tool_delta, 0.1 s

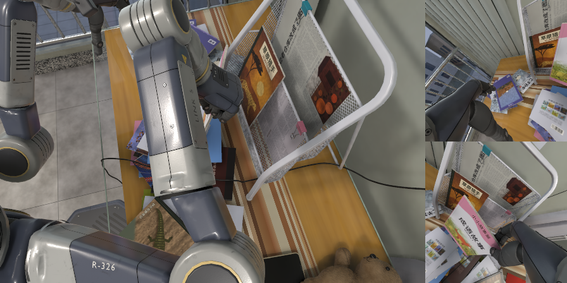R -22 490 294, -25 97 -5, 96 25 10, 0, tips 18 45 123, 24 61 125, 6 56 123, -10 43 56, -22 41 51. L -236 484 498, 0 100 0, -52 0 -86, 96, tips 15 12 123, 21 -106 124, 4 -106 125, -13 -107 122, -28 -104 102. Camera 851, -3 91 42, 100 4 0

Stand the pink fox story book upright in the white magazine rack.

R494534477487491493500t498527485i498485494m499491496r500500500l500500501 L500500500500500500500
